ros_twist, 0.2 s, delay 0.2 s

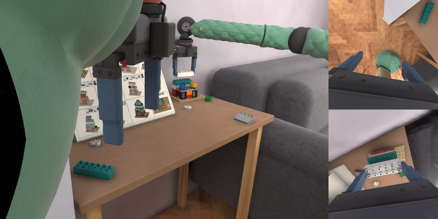R 920 -355 868, -1 1 -100, -30 -95 -1, 94. L 407 434 995, 0 0 -100, 41 -91 0, 110. Base. Camera 177 645 1113, 62 -71 -34, -75 -66 3

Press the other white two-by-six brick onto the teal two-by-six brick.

right_twist: {linear: {x: 0.000, y: 0.000, z: 0.000}, angular: {x: 0.00, y: 0.00, z: 0.00}}
right_gripper: {position: 0.085}
left_twist: {linear: {x: -0.002, y: -0.001, z: 0.001}, angular: {x: 0.00, y: 0.00, z: 0.00}}
left_gripper: {position: 0.110}
cmd_vel: {linear: {x: 0.000, y: 0.000}, angular: {z: 0.00}}
